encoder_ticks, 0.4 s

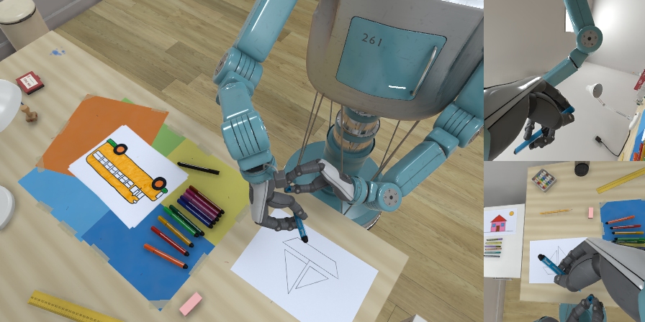R joints 56 15 -32 81 52 -97 92, 556 -65 226, -23 78 -58, 54 -40 -74, 6, tips 15 34 124, 20 55 125, 4 56 125. L joints 18 -1 -29 76 129 -47 -138, 465 -110 186, 54 -81 -23, 15 37 -92, 6, tips 14 -35 124, 20 -55 125, 5 -57 125. Torso joints 321. Camera 850 -40 875, -49 -23 -84, -40 92 -2
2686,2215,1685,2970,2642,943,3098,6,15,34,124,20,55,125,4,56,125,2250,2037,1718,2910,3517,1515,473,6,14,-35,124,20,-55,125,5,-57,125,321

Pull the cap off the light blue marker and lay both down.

2686,2220,1686,2969,2642,942,3094,0,16,50,119,20,44,121,4,50,122,2233,2013,1752,2914,3458,1497,501,0,18,-51,119,20,-43,119,5,-53,123,320
